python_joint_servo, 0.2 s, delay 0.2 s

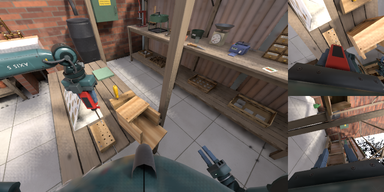R joints 27 57 -118 77 -98 -84 73, 316 -326 15, 91 41 0, -1 2 100, 51. L joints 101 56 -101 105 -81 86 -132, 444 251 285, -3 -5 -100, -1 -100 5, 42. Torso joints 481. Base. Head 0 44. Camera 112 0 632, 72 0 -70, 0 -100 0
right.servo_j([0.474, 0.994, -2.051, 1.347, -1.719, -1.465, 1.277])
right.gripper.move(0.051)
left.servo_j([1.768, 0.970, -1.767, 1.841, -1.420, 1.494, -2.303])
left.gripper.move(0.042)
torso.move(0.481)
base.move(0.000, 0.000, 0.000)
head.move(0.000, 0.768)

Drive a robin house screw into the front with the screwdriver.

right.servo_j([0.474, 0.994, -2.051, 1.346, -1.719, -1.466, 1.278])
left.servo_j([1.843, 0.768, -1.713, 1.808, -1.301, 1.548, -2.154])
left.gripper.move(0.032)
